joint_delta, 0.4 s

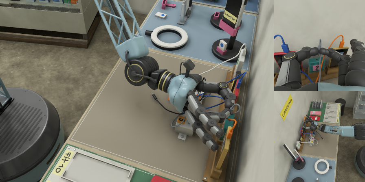R joints -25 78 -45 79 27 -45 117, 1099 -87 154, 97 -24 -1, -24 -97 -1, 1, tips 0 -14 158, 30 104 171, 0 10 161, -30 104 172. Torso joints 522. Camera 1022 -598 721, -23 64 -73, 94 33 -1

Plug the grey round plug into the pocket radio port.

R499504500495512504493499t500518488i500497501m500472479r500497501
